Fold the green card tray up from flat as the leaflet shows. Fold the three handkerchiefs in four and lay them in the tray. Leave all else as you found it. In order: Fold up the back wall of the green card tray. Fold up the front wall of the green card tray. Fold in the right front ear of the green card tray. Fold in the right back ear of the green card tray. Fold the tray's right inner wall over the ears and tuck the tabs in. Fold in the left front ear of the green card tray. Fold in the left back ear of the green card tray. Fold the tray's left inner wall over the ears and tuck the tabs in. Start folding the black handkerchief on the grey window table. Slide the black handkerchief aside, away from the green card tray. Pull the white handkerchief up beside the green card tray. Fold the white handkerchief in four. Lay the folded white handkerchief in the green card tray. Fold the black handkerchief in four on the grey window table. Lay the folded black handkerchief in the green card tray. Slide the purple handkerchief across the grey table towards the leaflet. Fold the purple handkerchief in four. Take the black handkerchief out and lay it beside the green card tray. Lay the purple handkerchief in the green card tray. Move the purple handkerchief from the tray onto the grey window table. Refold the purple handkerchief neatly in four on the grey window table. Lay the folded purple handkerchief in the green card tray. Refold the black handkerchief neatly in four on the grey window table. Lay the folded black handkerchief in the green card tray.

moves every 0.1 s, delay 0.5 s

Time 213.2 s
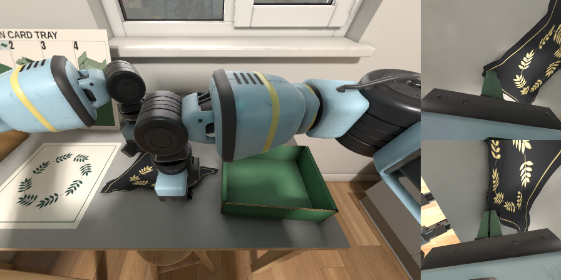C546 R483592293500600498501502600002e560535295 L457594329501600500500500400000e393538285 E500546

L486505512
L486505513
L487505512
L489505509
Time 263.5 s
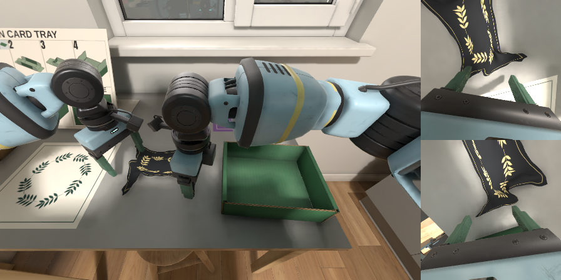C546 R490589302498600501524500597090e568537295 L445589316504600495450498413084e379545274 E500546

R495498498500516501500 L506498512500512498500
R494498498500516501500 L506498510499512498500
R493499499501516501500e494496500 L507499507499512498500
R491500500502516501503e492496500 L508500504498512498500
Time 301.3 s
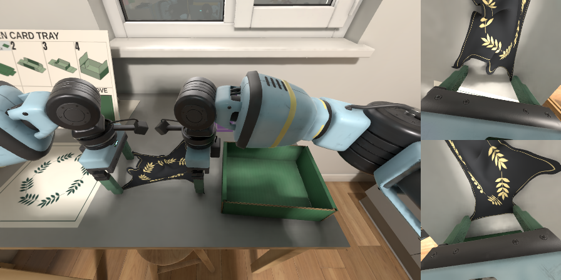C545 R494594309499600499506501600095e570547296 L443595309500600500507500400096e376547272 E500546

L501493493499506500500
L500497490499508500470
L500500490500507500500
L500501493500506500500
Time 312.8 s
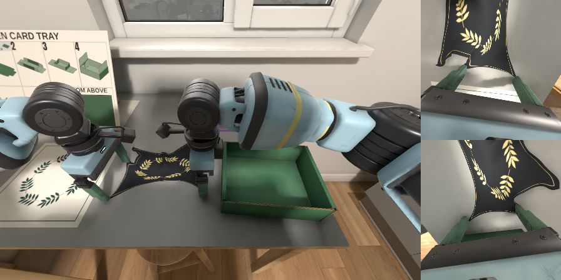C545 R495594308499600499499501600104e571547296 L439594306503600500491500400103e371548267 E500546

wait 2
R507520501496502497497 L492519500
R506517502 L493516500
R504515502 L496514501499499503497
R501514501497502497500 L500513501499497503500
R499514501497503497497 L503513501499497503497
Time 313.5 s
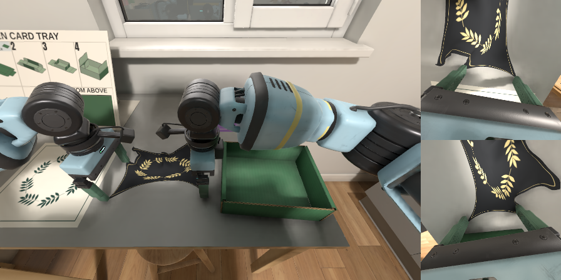C545 R495594308499600499498501600106e571547296 L438594306503600500491500400103e371548266 E500546

R497513501 L506512501499497502490
R496513500497502499500 L508512500
R496512500 L507512500498498501509
R497512500 L505512500
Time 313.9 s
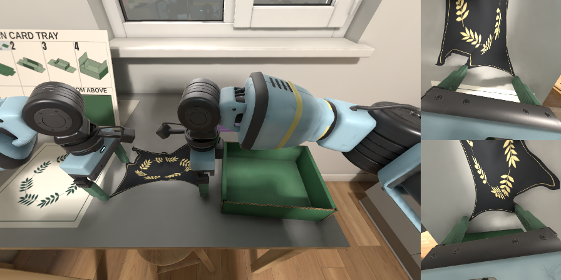C545 R496593308500600499499501600102e571547296 L438594306502600500492500400100e371548266 E500546

hold
L500512501498500500500
hold
hold
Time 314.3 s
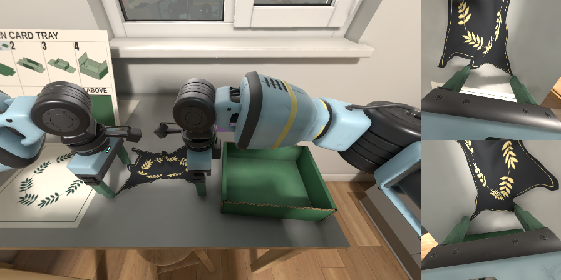C545 R495593308501600500502500600099e569547296 L441594306500600500497500400089e373548269 E500546

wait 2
R499508500 L500508500
R499504500 L500503500
R499496501 L500496502
R499489502497500500497 L500489503499500500495
R500485504 L500484505500500500496
R500486507499500500487 L500485508500500500489
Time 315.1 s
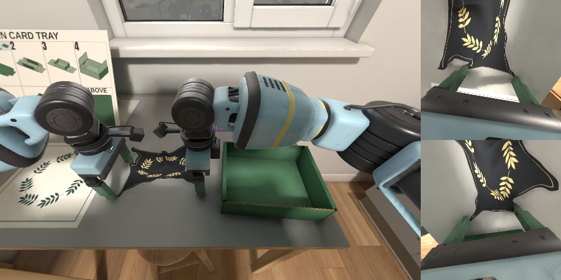C545 R494594308501600500503500600099e569547296 L442594306500600500498500400098e374548270 E500546

R500491513 L500491513
R500495517500499500488 L500495517500500500482
R500497518 L500497518
R500497518500500500493 L500497517500500500494
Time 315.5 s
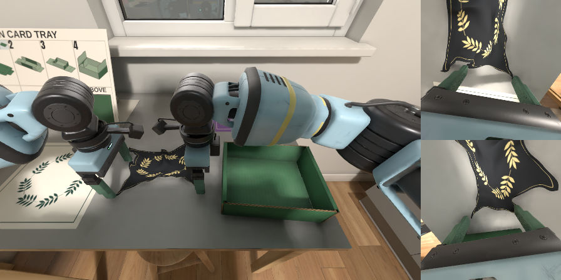C546 R494591308502600497503503600097e568546295 L442592306500600499498499400093e375547269 E500546

R500498515 L500497515
R500498510 L500498511
R500499505 L500499506
hold
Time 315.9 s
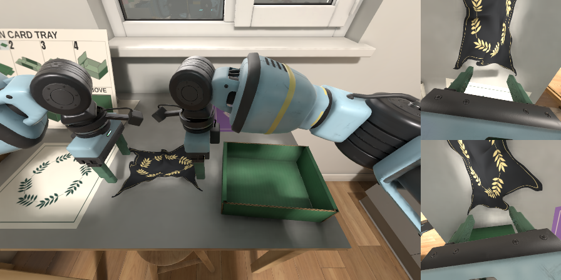C546 R494587312501600496503503600077e567543296 L442587310500600499498499400076e377545272 E500546

hold
hold
hold
hold
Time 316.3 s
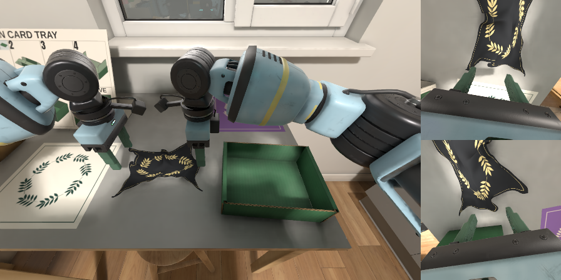C546 R494585319501600496502504600065e565542296 L442586317500600499498499400065e380545274 E500546

L499500498
hold
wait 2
R497501498500501500495 L504502497500499500495
R492503494500501500483 L509504493500498500484e502498502
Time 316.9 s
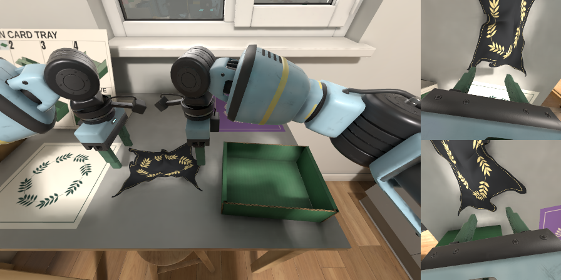C546 R494585320501600497502503600065e565542296 L442586318500600499498499400065e380545275 E500546

R487505490500502500500 L514506489500498500500
R485506488500502500486e489500500 L517507486500497500490
R483506487500502500500 L518508485500496500500
R484506488500503500494 L518507486500496500494
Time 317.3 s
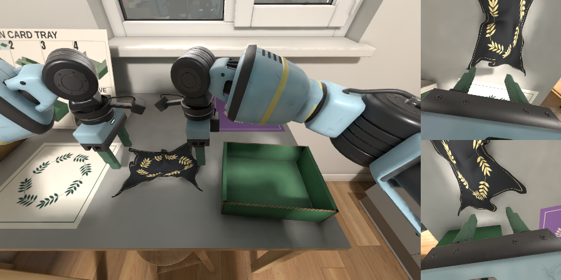C546 R494585320501600497502503600065e565542296 L442586317500600499498499400064e379545274 E500546

R487505490 L515506488499497500500
R490503492500501500500 L511504491499498500500
L505502495500499500500
R499501499 L501501499
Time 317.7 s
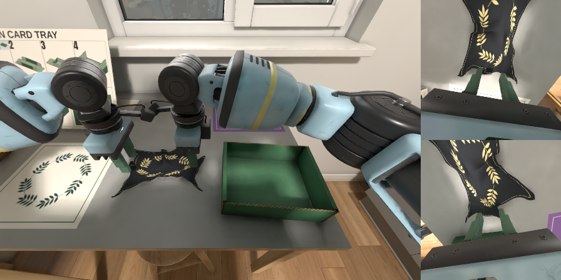C546 R488587315502600497505503600035e561543296 L448588312500600499502499400039e381545275 E500546

hold
R500501500
R500502500 L500501500
R499507501501501501500 L501507500
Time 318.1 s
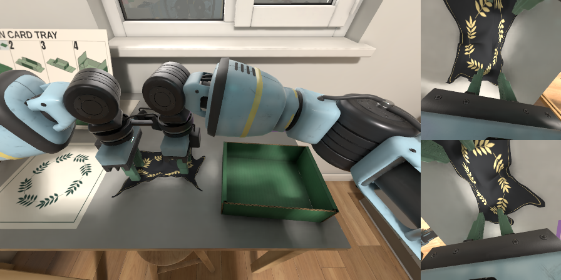C546 R483589311502600496508503600029e557544295 L454590307500600499506499400033e383546278 E500546

R499513501502501501500 L501513500
R500510501502500501500 L501510500
hold
R500500500
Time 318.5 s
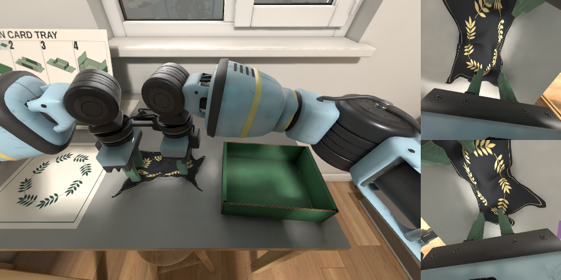C546 R483589311501600496508503600029e557544295 L454590307500600499507499400033e383546278 E500546

L500501500
R500501500
R500503500 L500503500
R500506500 L500506500
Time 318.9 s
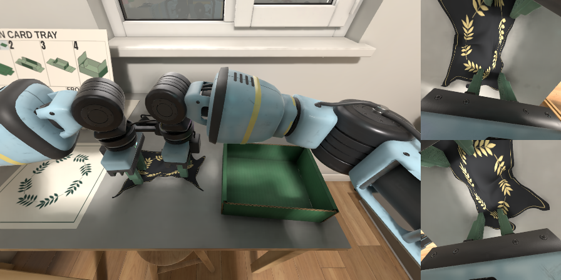C546 R483593312500600499508501600029e557546295 L454594307500600499507499400033e384548278 E500546

R500507500 L500509500
R500510500 L500512500
R500513500 L500514500
R500515500 L500516500
R500517500
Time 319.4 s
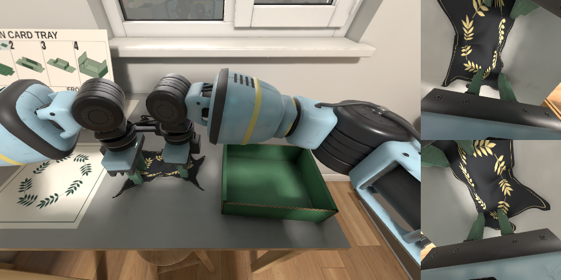C546 R483593312500600499508501600029e558547296 L454594308500600500507500400033e384548278 E500546

L500517500
hold
hold
R500518500499500499503 L500517500499500500503
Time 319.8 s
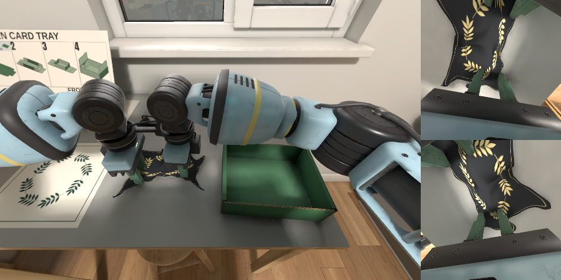C545 R483594312499600500508501600029e558547296 L454594308500600501507501400033e383549278 E500546

L499517501
R500518500499499499507 L499517501498501500508
R501518500499498499500
R501518500499498499507 L498517500499501500506
L498517500499502500500
R501518500499499499506 L498517499498502500506
R502518499499498499500
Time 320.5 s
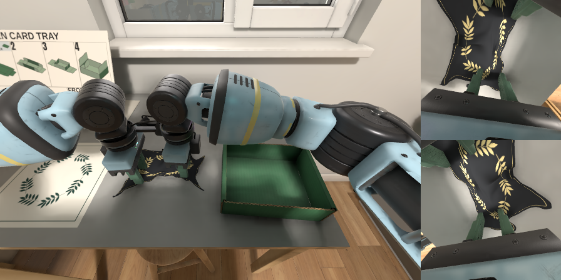C545 R483594312500600499509501600031e557547296 L454594309500600500507500400035e383549279 E500546

R502518499499498499507 L498518500499501501506
L497518500
R502519500499499499507 L497518500498501500506
hold
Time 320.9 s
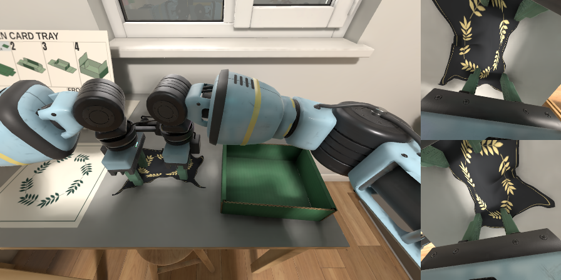C545 R483594312499600499507501600042e557547296 L454594309500600501505501400045e383549279 E500546

R502519500499499499507 L497518500499501501507
hold
R502518500499499499505 L497518499498501500504
hold
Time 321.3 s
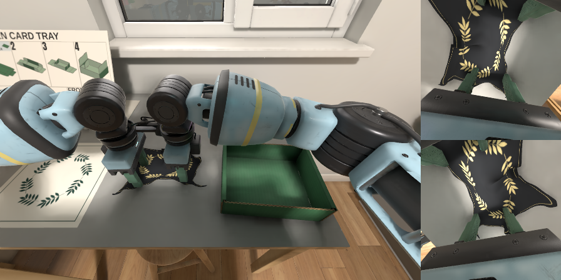C545 R483594312499600499505501600052e558547296 L454594309500600501504501400055e383549279 E500546

hold
R502519501
hold
hold
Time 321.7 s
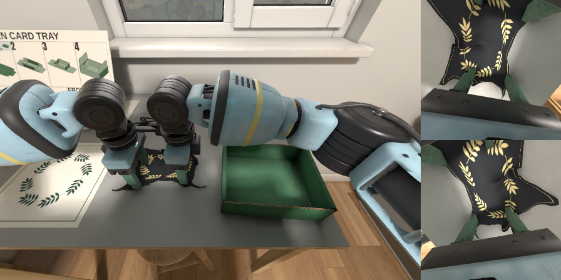C545 R483594311499600499504501600062e558547296 L454594309500600501503501400065e383549279 E500546

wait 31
R502519501499500499505 L497518499499500501505
R503519501 L496518499
R504519501499500499508 L495519499498501501508
R505520501
R505520501499499498508 L495519499499500501509
L494520499
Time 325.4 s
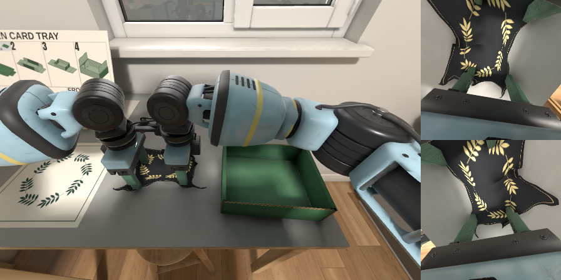C545 R483594311499600499504501600065e558547296 L454594309501600501503500400068e383549278 E500546

R505520501499500498508 L495520499499501501508
hold
R505520501499500499508 L495519499498501501509
R506520501
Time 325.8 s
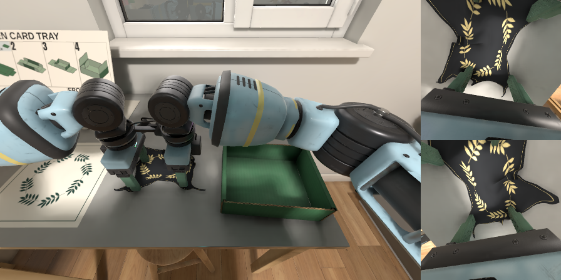C545 R483594311498600499504501600074e558548296 L454594309501600500502500400078e383549279 E500546

R506520502499500498504 L495519500498500501505
L495520500
hold
R505521502 L495520500
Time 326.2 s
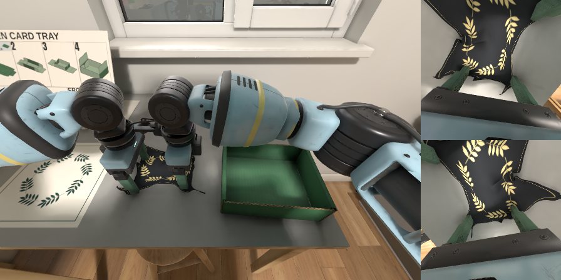C545 R483594311499600499503501600084e559548296 L454594309501600501502501400092e383549278 E500546

hold
hold
R505519502499500498493 L495518500498500501496
R505516502 L495515499
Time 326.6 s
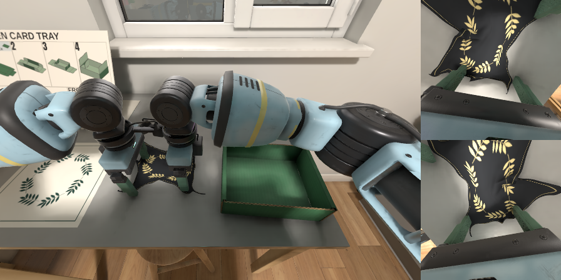C545 R484594311499600499503501600093e559548297 L453594309501600501501501400103e382549278 E500546

R505513503499500498490 L496512499498500501494
R502511503499500498492 L498510499
R501510502
R500510501
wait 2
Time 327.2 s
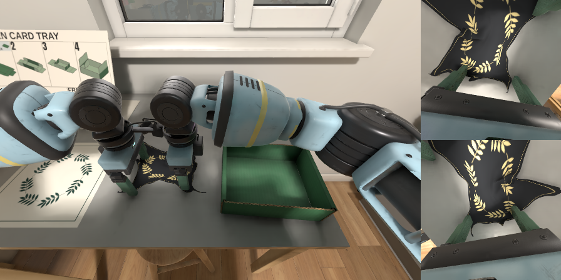C545 R484594311499600499503501600087e560548296 L453594309501600501501501400100e382549278 E500546

R500503501 L499501499
R501495501499500500497 L497491499498499500492
R503484498499500500496 L489480500499499500494
R505473495500501500493 L480473499500500500490
R507471492500501500496 L472474499
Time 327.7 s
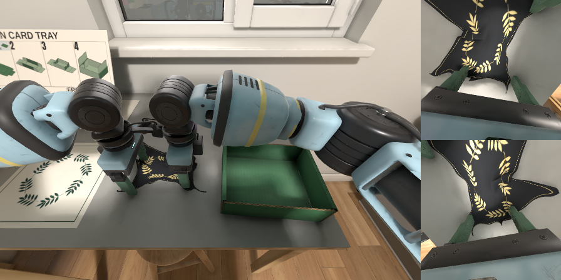C545 R484593311500600499503501600079e559547296 L453594308500600501501501400095e382549277 E500546

R510472490500500500495e511479500 L466478500500500499484
R511473489e513476499 L464479500
R511474489500500500490e513476498 L466480499500500500495
R509479491e510481498 L472484499
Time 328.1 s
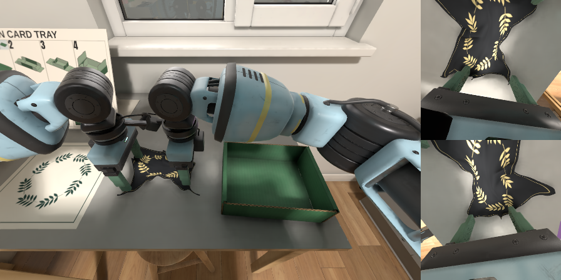C546 R485589310500600498503502600069e560546295 L450588308500600499502499400088e381547276 E500546

R507486494e508484498 L479488500
R504493497 L489494500
hold
hold
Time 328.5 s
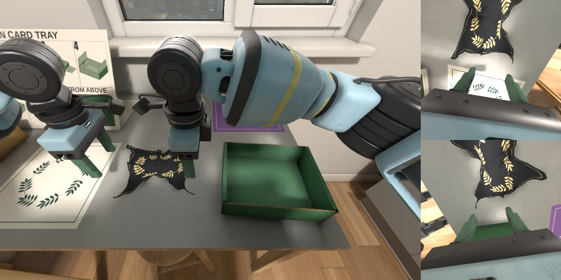C546 R490576305500600499503501600060e564537296 L435578308501600500502500400060e373543268 E500546

hold
hold
hold
R501501500 L501501501 B500501500
